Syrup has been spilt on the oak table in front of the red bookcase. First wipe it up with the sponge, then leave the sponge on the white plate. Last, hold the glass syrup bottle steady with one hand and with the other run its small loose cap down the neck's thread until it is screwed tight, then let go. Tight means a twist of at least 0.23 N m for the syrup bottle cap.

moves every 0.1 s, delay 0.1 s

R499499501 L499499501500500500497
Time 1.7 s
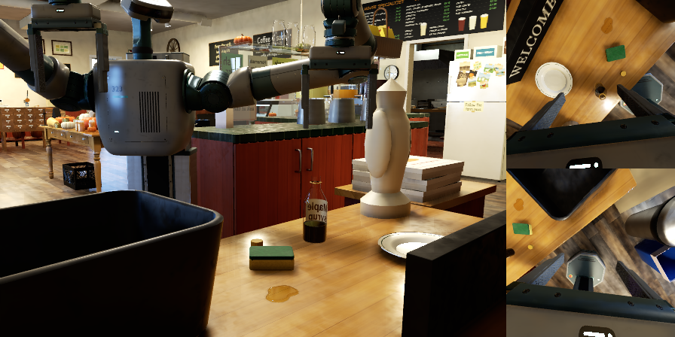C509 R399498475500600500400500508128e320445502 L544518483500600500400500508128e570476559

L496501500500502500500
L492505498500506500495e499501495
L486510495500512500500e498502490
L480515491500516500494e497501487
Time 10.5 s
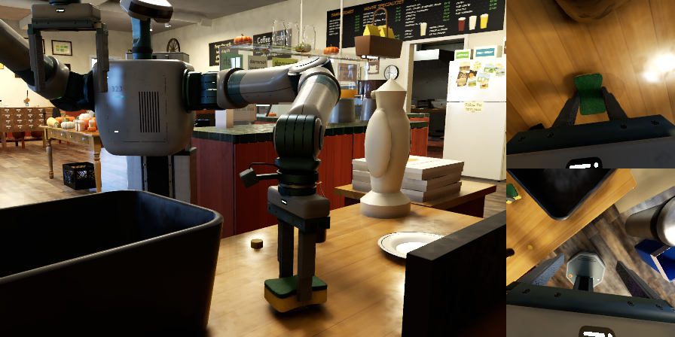C509 R399498475500600500400500508128e320445502 L515584416499600500458499591051e531491497

L508511482
L503517493
L498513505
L494506513
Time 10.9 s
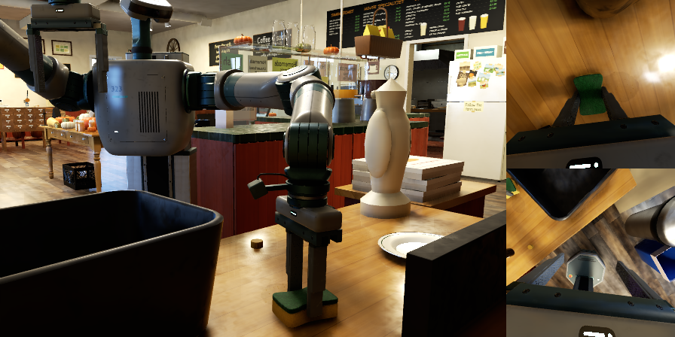C509 R399498475500600500400500508128e320445502 L518588410499600501458499591051e524497492

L492503519e513493508
L490502521
L490501523
L490501523
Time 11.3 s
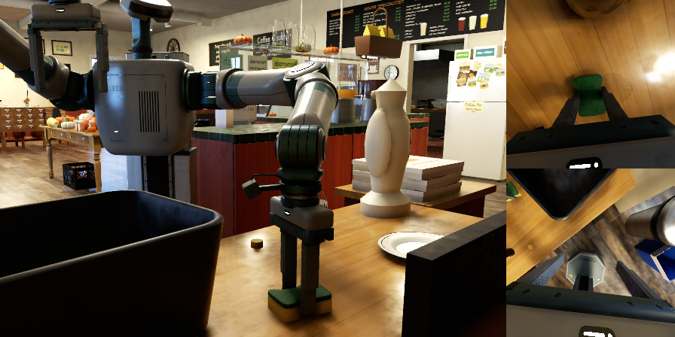C509 R399498475500600500400500508128e320445502 L515589415500600499458501591051e528494495

L490501523
L490501523
L490501523
L490501522
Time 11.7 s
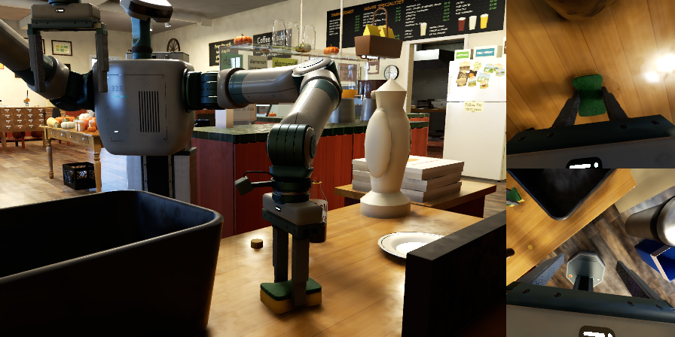C509 R399498475500600500400500508128e320445502 L512589422500600499458501591051e534492499

L490501523
L490501523e507497506
L489501523e506494506
L490501522e506496506
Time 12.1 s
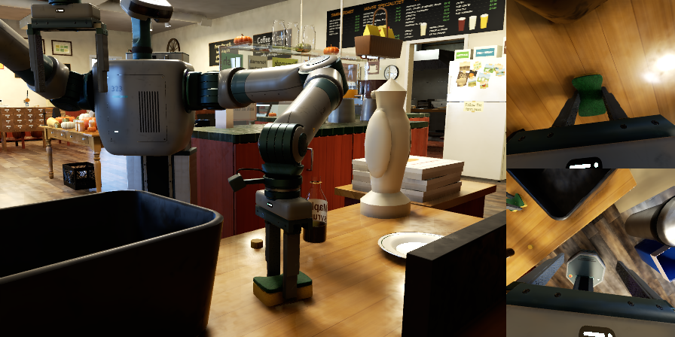C509 R399498475500600500400500508128e320445502 L509589428500600499458501591051e538490503

L490501522
L491501521
L493501516
hold
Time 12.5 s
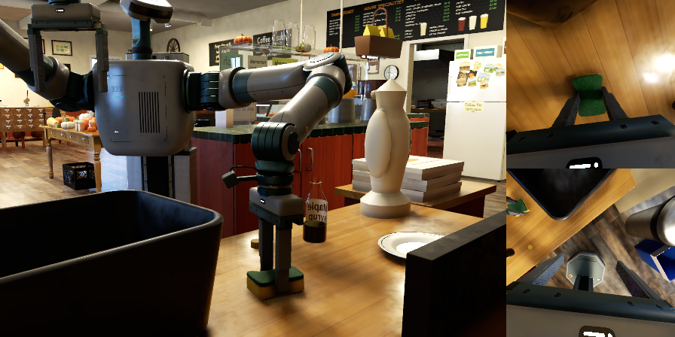C509 R399498475500600500400500508128e320445502 L506589435500600499458501591051e541488506

hold
hold
hold
hold
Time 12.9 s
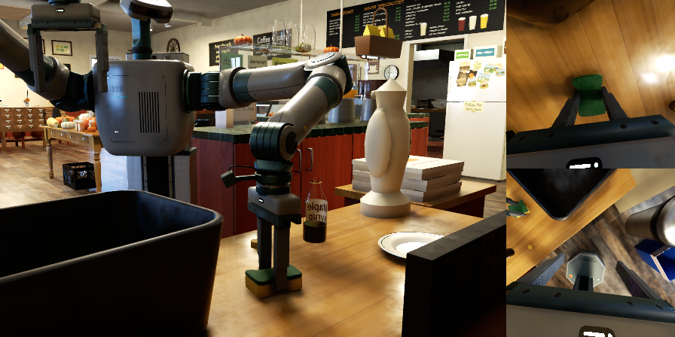C509 R399498475500600500400500508128e320445502 L506589435500600499458501591051e542488506

L501501498
L504501492
L506501487
L508501484
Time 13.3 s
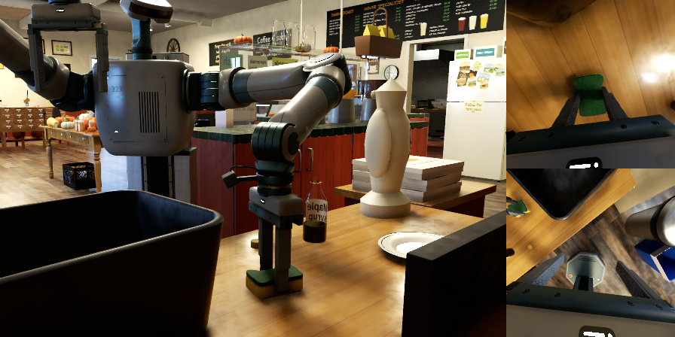C509 R399498475500600500400500508128e320445502 L506589434500600500458500591051e541488506

L508501482
L509501482
L508501483
L508501483499499499500
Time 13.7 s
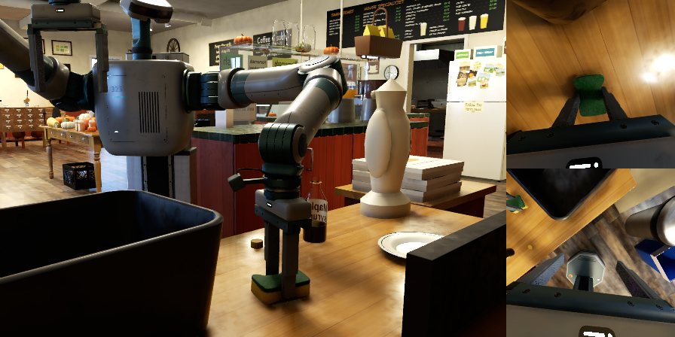C509 R399498475500600500400500508128e320445502 L509589428499600501458499591051e538490503

L508501483
L508501483
L509501483e485505488
L509501482
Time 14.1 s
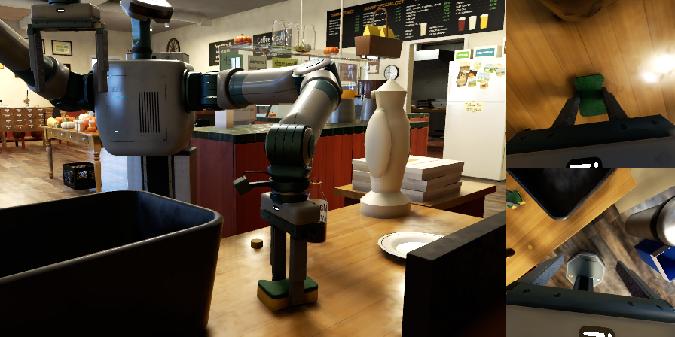C509 R399498475500600500400500508128e320445502 L512589422499600501457499590051e534492499

L508500482
L508500483
L507496485
L506490488
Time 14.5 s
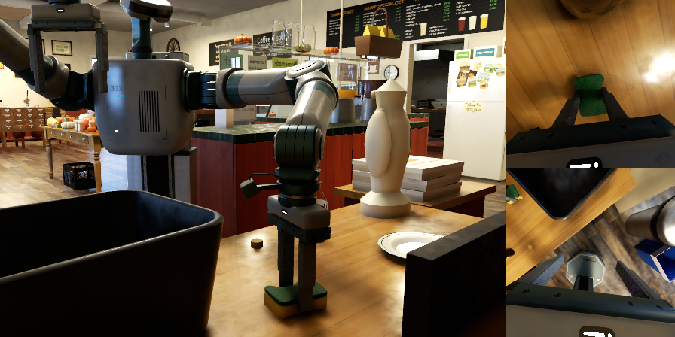C509 R399498475500600500400500508128e320445502 L515589416499600501457499590051e529494496

L504477492
L501465497
L500461500
L499467502e498484499
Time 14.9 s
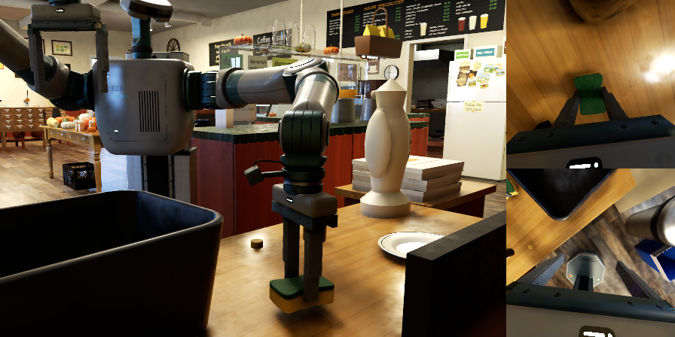C509 R399498475500600500400500508128e320445502 L517581412500600500457500590051e528492495

L499479501
hold
hold
hold
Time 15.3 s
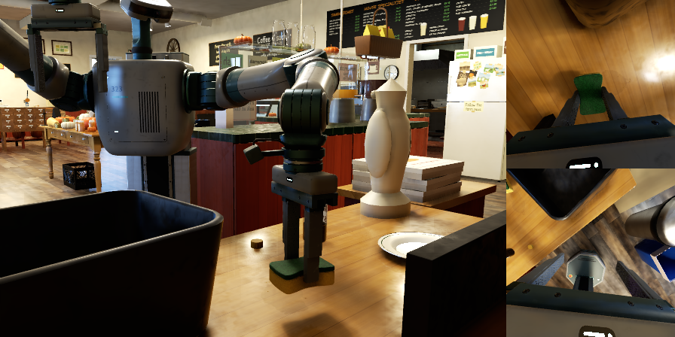C509 R399498475500600500400500508128e320445502 L516575413500600500457500590051e528487495

L499498502
L499497502
R499496501e501499499 L499495502e497500497
R499490501e501493499 L499489501e496494497
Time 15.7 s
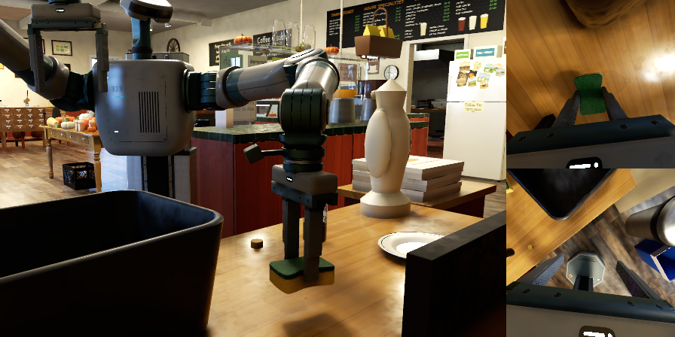C509 R399498475500600500400500508128e320445502 L516574413500600500457500590051e528487496

R499483501e501485499 L499482501e496487497
R499476502e501479499 L499475501e496480497
R499470502e502475499 L499469502e497476497
R499469502e502475499 L499468502e496475497
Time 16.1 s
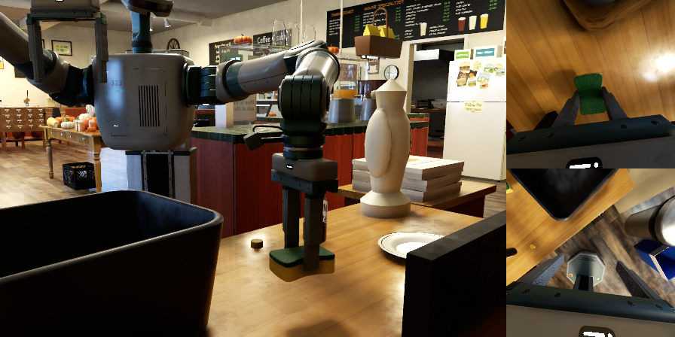C509 R399492475500600500400500508128e320440502 L516568413500600500457500590051e529482496

R499471501e502476499 L499470501e496476497
R499473501e502477499 L500473501e496478497
R499475501e501478498 L500475501e496479497
R499474502e501477498 L499473502e496477497
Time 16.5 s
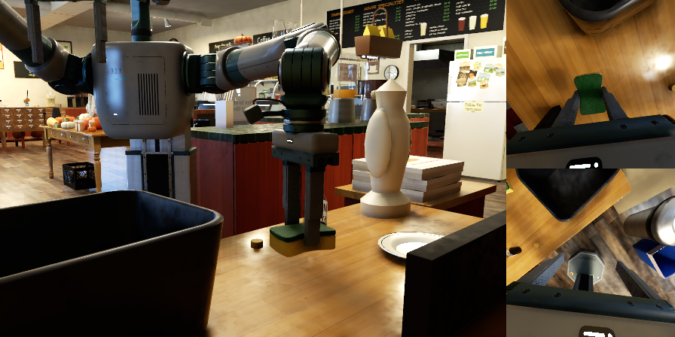C509 R399482475500600500400500508128e320431503 L516558413500600500457500590051e529473496

R499473502e501476498 L499472502e496477497
R499473502e501475499 L499472502e496476497
R499474502e501476499 L499473502e496477497
R499476501e501478498 L499475501e495478497
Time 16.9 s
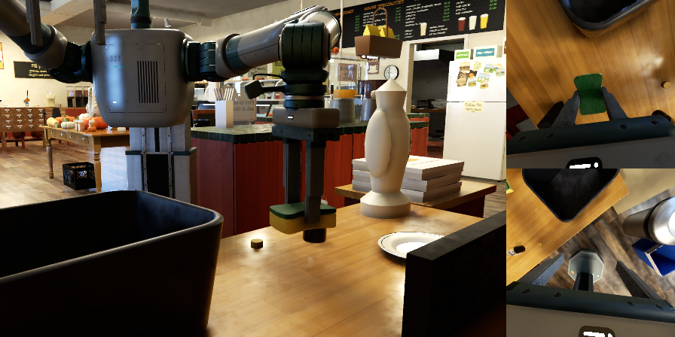C509 R399473475500600500400500508128e320422503 L516549413500600500457500590051e529464496

R499474501e501477498 L499473501e495478497
R498474501e501477498 L499473501e495478496
R498473502e501476499 L499473502e496477497
R499477502e501478498 L499476502e496479497
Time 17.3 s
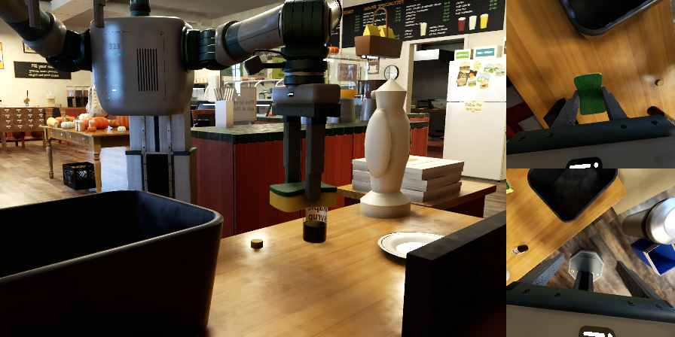C509 R399464475500600500400500508128e320413503 L516540413500600500457500590051e529455496

R499482502e500481497 L499481502e495482496
R499490501 L499488501
L499495501
hold
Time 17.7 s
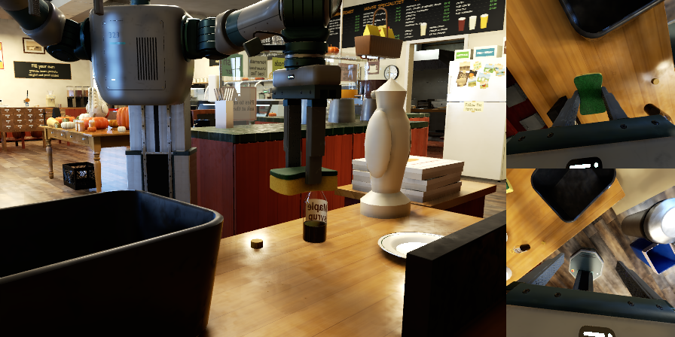C509 R399458475500600500400500508128e320405502 L516534413500600500457500590051e529447496

R499498501
hold
hold
L507501508
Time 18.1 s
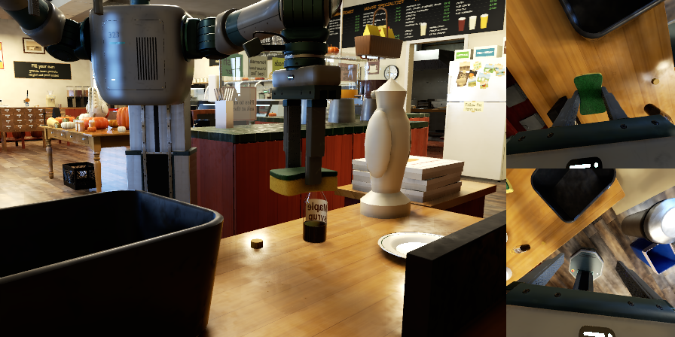C509 R399458475500600500400500508128e320405502 L516535413500600500457500590051e529447496

L516505515
L528511525
L536515532
L542518537e533506529
